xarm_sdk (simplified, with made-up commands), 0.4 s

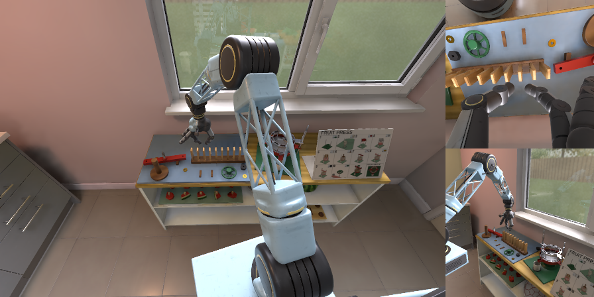R 780 77 178, -2 -3 -100, 42 91 -4, 20, tips 0 -23 176, 30 123 159, 0 20 178, -30 125 157. Camera 17 181 918, 66 -19 -72, -28 -96 0
arm.set_servo_cartesian([780.2, 77.3, 177.9, -177.8, -0.1, 155.4])
arm.set_gripper_position(111)
arm.move_thumb(0.0, -22.9, 175.6)
arm.move_index(30.3, 123.0, 158.6)
arm.move_middle(0.0, 20.3, 178.0)
arm.move_ring(-30.3, 124.8, 156.7)

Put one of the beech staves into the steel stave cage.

arm.set_servo_cartesian([789.1, 132.7, 159.5, -177.7, -0.2, 162.2])
arm.set_gripper_position(110)
arm.move_thumb(0.0, -23.6, 175.6)
arm.move_index(30.3, 125.6, 156.0)
arm.move_middle(0.0, 20.7, 178.1)
arm.move_ring(-30.3, 124.5, 156.2)
